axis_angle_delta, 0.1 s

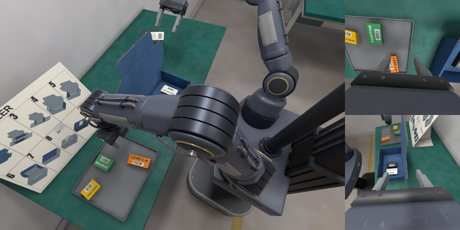R 587 -182 271, -1 77 -64, 100 1 0, 75. L 500 296 116, 0 0 -100, 8 -100 0, 64. Base. Camera 201 404 711, 26 -43 -87, -86 -51 -1

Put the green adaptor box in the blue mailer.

left position: 1.9 5.1 -0.7; rotation: 0.24 0.01 0.97 0.6
base: 0.0 0.0 0.0
